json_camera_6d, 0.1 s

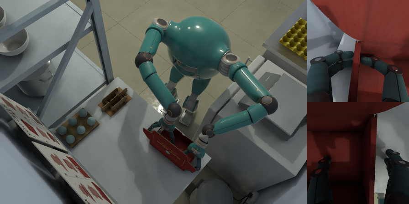R 43 185 1428, -24 62 75, -80 -56 21, 126, tips 0 -76 146, 12 74 146, -12 74 147. L 165 341 1351, -47 85 25, -80 -53 28, 13, tips 0 14 128, 12 -16 131, -12 -16 131. Base. Camera 1376, 4 -45 -89
{"right": {"position": [0.043, 0.185, 1.428], "rotation": [-0.551, 0.547, -0.630, -0.799, -0.564, 0.208], "gripper": 0.126, "thumb": [0.000, -0.076, 0.146], "index": [0.012, 0.074, 0.146], "middle": [-0.012, 0.074, 0.147]}, "left": {"position": [0.165, 0.341, 1.351], "rotation": [-0.367, 0.076, -0.927, -0.805, -0.525, 0.275], "gripper": 0.013, "thumb": [0.000, 0.014, 0.128], "index": [0.012, -0.016, 0.131], "middle": [-0.012, -0.016, 0.131]}, "base": [0.000, 0.000, 0.000]}

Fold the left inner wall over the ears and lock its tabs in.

{"right": {"position": [0.040, 0.188, 1.436], "rotation": [-0.546, 0.553, -0.629, -0.793, -0.584, 0.174], "gripper": 0.118, "thumb": [0.000, -0.067, 0.149], "index": [0.012, 0.074, 0.146], "middle": [-0.012, 0.074, 0.146]}, "left": {"position": [0.165, 0.341, 1.348], "rotation": [-0.355, 0.060, -0.933, -0.806, -0.526, 0.272], "gripper": 0.017, "thumb": [0.000, 0.017, 0.129], "index": [0.012, -0.017, 0.130], "middle": [-0.012, -0.017, 0.131]}, "base": [0.000, 0.000, 0.000]}
